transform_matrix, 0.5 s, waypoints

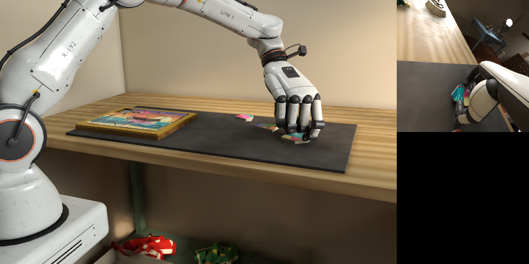R 528 -442 13, 0 0 -100, -71 -70 0, 29, tips 23 32 157, 23 101 158, 9 62 98, -14 58 87, -31 56 79. Camera -385 -569 309, 88 38 -29, 39 -92 -3
matrix: 0.700 -0.714 0.001 0.528 -0.714 -0.700 0.001 -0.442 0.000 -0.002 -1.000 0.013; gripper: 0.029; thumb: 0.023 0.032 0.157; index: 0.023 0.101 0.158; middle: 0.009 0.062 0.098; ring: -0.014 0.058 0.087; little: -0.031 0.056 0.079

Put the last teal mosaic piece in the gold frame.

matrix: 0.699 -0.715 0.001 0.528 -0.715 -0.699 0.002 -0.442 -0.001 -0.002 -1.000 0.015; gripper: 0.013; thumb: 0.023 0.036 0.156; index: 0.024 0.097 0.156; middle: 0.009 0.062 0.095; ring: -0.015 0.059 0.085; little: -0.030 0.057 0.077
